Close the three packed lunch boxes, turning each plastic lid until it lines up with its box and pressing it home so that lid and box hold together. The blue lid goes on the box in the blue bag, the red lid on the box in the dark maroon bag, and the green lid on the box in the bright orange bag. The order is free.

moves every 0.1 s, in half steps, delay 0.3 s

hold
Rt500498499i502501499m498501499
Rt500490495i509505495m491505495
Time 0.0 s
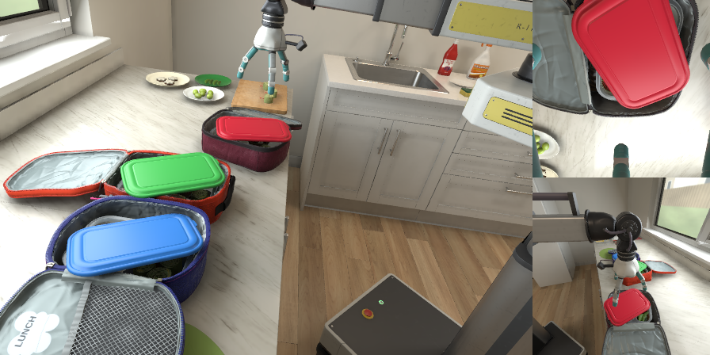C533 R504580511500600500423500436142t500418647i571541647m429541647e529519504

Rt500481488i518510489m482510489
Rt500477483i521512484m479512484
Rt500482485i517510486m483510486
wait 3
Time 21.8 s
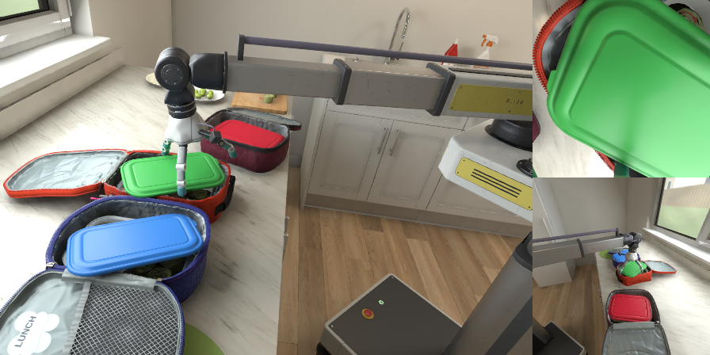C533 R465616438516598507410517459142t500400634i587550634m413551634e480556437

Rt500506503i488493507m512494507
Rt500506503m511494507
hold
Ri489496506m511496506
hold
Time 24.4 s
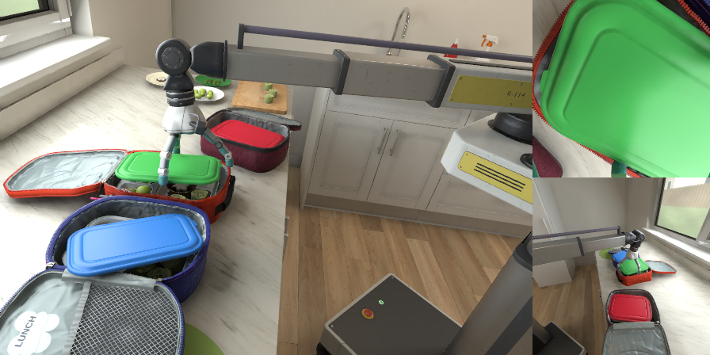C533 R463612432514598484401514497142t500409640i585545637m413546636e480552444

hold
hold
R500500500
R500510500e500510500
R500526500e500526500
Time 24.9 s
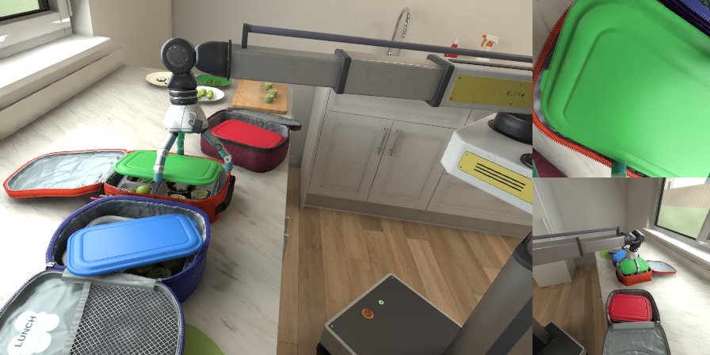C533 R463611431512597479401513505142t500409640i585545637m413546636e481552445

R500538500e501538502
R500538500e501538502
R500528500e501528502
hold
hold
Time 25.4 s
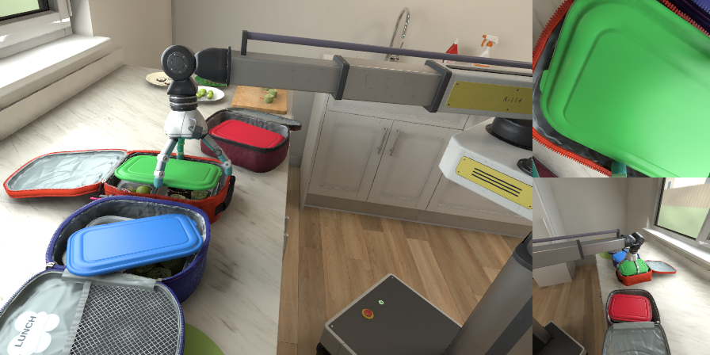C533 R463616431512597479401513505142t500409640i585545637m413546636e481556445

hold
hold
hold
hold
Ri490498505m510498506
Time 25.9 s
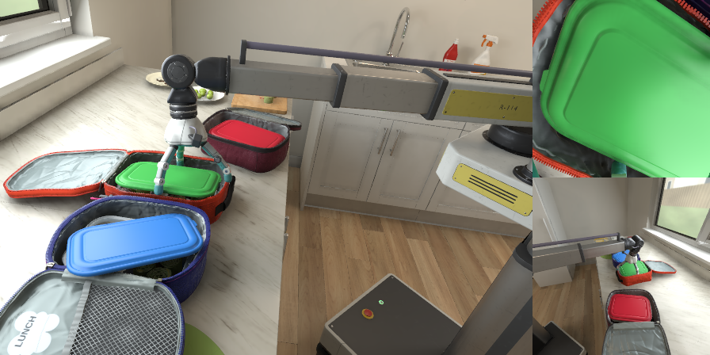C533 R463619431512597479401513505142t500409640i585545637m413546636e481560445

Rt500494497i496501502m505501503
R503500500t500488492i504506497m498505498
Rt500487490i507508494m495506495
Rt500491493i507507494m495506495
Rm496503496
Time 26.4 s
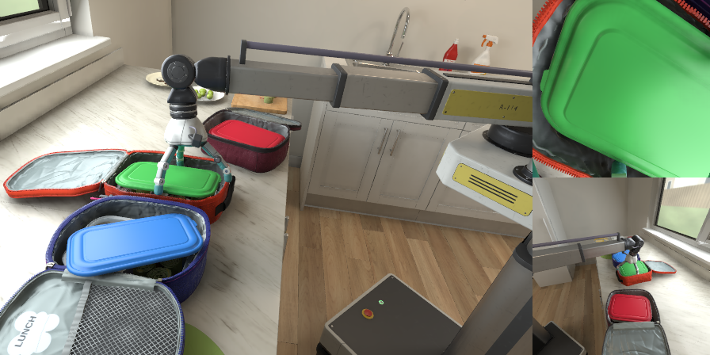C533 R463619431512597479401513505142t500408639i585545637m413547636e481560445

Ri502501499m498501499
R502498499
hold
R503500498i499500500
R503500498
R502500496
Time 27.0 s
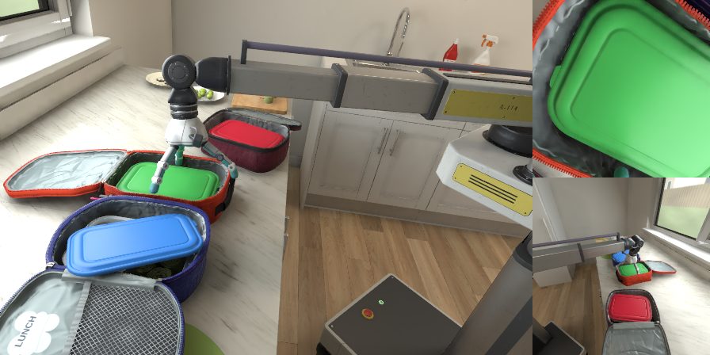C533 R464619431512597479401513505142t500395630i593554631m408553631e481560445

R502500496
hold
R502500499
hold
hold
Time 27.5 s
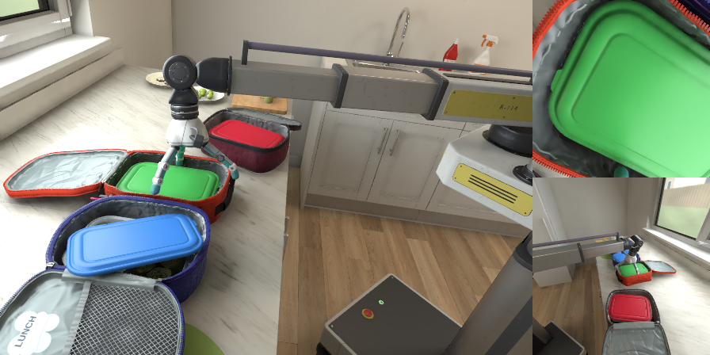C533 R464619430512597479401513505142t500395630i591553632m408553631e482560445

R500496500
R500488500e501488502
R500478500e503478500
R500476500e503476500
R500484500e503486500
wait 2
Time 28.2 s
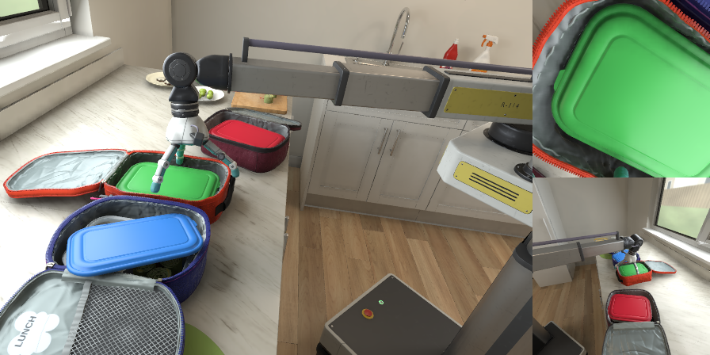C533 R464617430512597479401513505142t500395630i591553632m408553631e482558444

hold
hold
R491500502t500503503i497498502m502499501
R481502504503500500500t500506506i494496505m506497503
R473502507506500501500t500509508i491494507m508495506
R473502507507500500500t500511508i490494508m509495507
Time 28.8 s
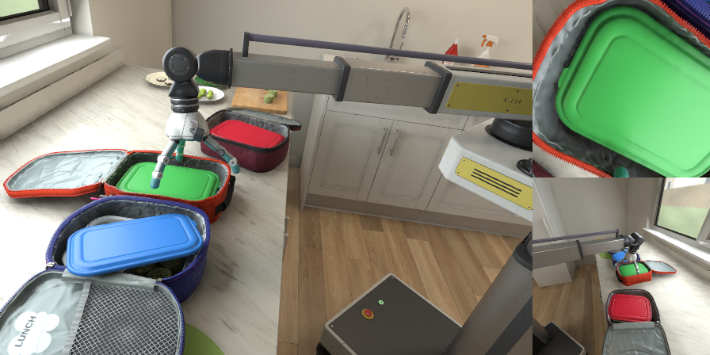C533 R464615430512597479401513505142t500395630i591553632m408553631e482556444

R476502508508500501500t500511508i492495507m510494508
R478504507509500506500t500511507i492495506m510494507
R478504507510500507500t500511507i491495506m510494507
R476504505510500507500t500510504i490494504m510494505
R475504503509500506500t500508502i490494503m509495504
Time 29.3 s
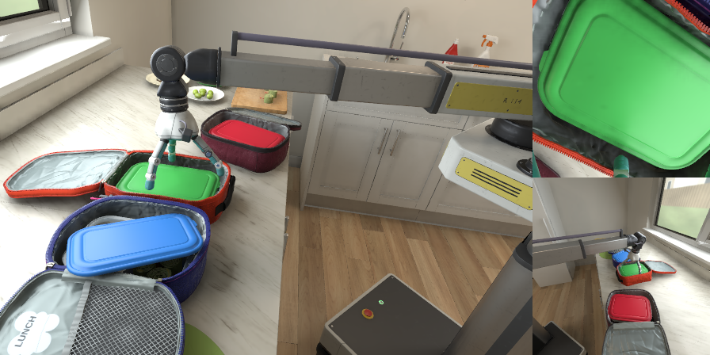C533 R458616432511598484401512506142t500409641i580546641m420546640e476556443

R478504501509500506500t500506500i492495501m509495501
R487502499510500507500t500504500m506497501
R496500495510500507500t500504500i498499500
R501500492509500508500t500498501i495497501m505497501
R501500492508500507500t500499500i499500500m501500500
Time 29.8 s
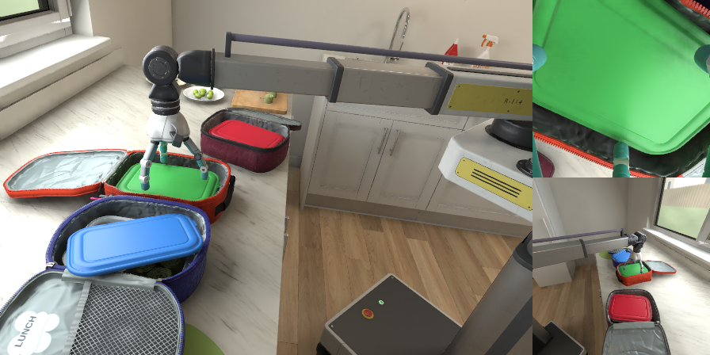C533 R452617433505600493400506506137t500423647i565537647m434538647e473556440

R501500494505500504500t500501500
Rt500505500i496498501m504498501
Rt500502500i501501500m498500500
R500500500i502501500
hold
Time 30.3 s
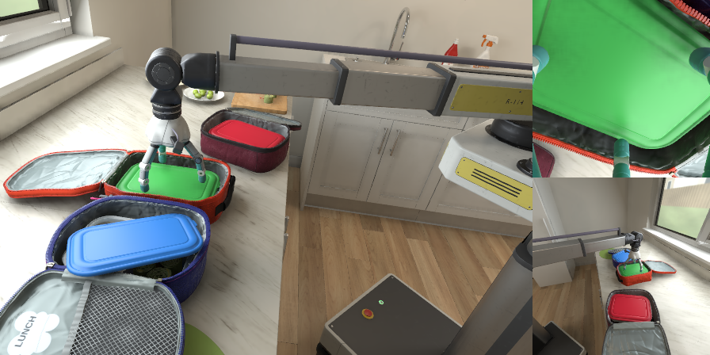C533 R451617432500600500400500507131t500425647i563536647m437537647e476556435

Rm499501499
R500502500
R500504500
R500506500
R500508500
R500508500
R500508500
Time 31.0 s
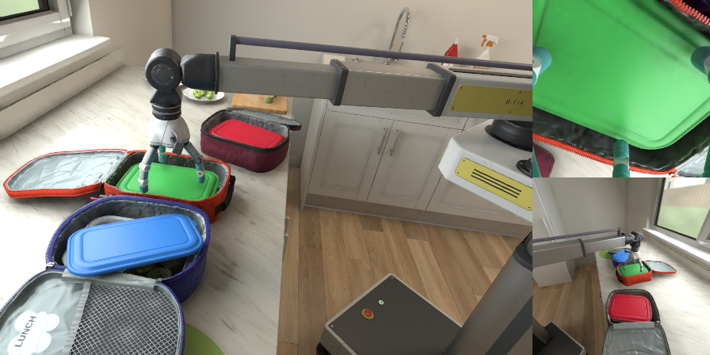C533 R451618432500600500400500507132t500426647i564537647m436537646e476556434

R500508500
R501510502
R501512502
R500512500i499499500
R494502499500500500500e500498500
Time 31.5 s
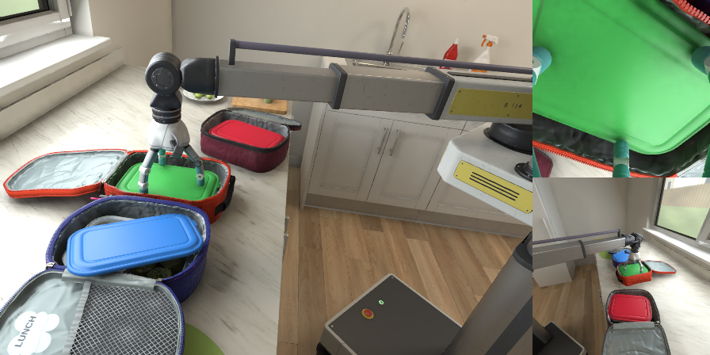C533 R451620431500600500400500507133t500426647i565537647m436537646e476558435

R494500499t500499499i498498501m499498501
Ri498498501
Rm500500501
hold
R498498501t500501501
